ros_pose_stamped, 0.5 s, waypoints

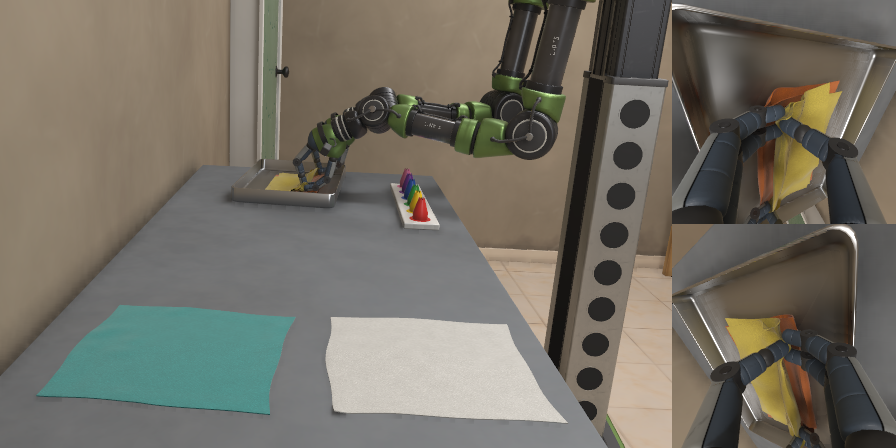R 591 -80 35, 42 -3 -91, -90 12 -42, 0, tips 0 -3 141, 12 6 144, -12 6 144. L 603 112 36, 42 -3 -91, 91 -1 42, 0, tips 0 4 141, 12 -7 144, -12 -7 144. Base. Camera 398 1665 397, 8 -96 -28, -99 -10 5
right_pose: {position: {x: 0.5906, y: -0.0798, z: 0.0352}, orientation: {x: -0.647, y: 0.732, z: -0.152, w: 0.151}}
right_gripper: {position: 0.0000}
right_thumb: {thumb_x: 0.0000, thumb_y: -0.0034, thumb_z: 0.1406}
right_index: {index_x: 0.0115, index_y: 0.0065, index_z: 0.1442}
right_middle: {middle_x: -0.0115, middle_y: 0.0060, middle_z: 0.1440}
left_pose: {position: {x: 0.6028, y: 0.1122, z: 0.0359}, orientation: {x: 0.695, y: 0.686, z: 0.141, w: 0.161}}
left_gripper: {position: 0.0000}
left_thumb: {thumb_x: 0.0000, thumb_y: 0.0039, thumb_z: 0.1407}
left_index: {index_x: 0.0115, index_y: -0.0074, index_z: 0.1440}
left_middle: {middle_x: -0.0115, middle_y: -0.0073, middle_z: 0.1443}
base: {forward: 0.0000, left: 0.0000, turn_left: 0.000}

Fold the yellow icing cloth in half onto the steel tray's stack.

right_pose: {position: {x: 0.5902, y: -0.0796, z: 0.0343}, orientation: {x: -0.670, y: 0.710, z: -0.149, w: 0.157}}
right_thumb: {thumb_x: 0.0000, thumb_y: 0.0146, thumb_z: 0.1296}
right_index: {index_x: 0.0115, index_y: -0.0104, index_z: 0.1359}
right_middle: {middle_x: -0.0115, middle_y: -0.0109, middle_z: 0.1350}
left_pose: {position: {x: 0.5904, y: 0.1125, z: 0.0355}, orientation: {x: 0.673, y: 0.708, z: 0.146, w: 0.156}}
left_thumb: {thumb_x: 0.0000, thumb_y: -0.0139, thumb_z: 0.1303}
left_index: {index_x: 0.0115, index_y: 0.0085, index_z: 0.1364}
left_middle: {middle_x: -0.0115, middle_y: 0.0104, middle_z: 0.1356}
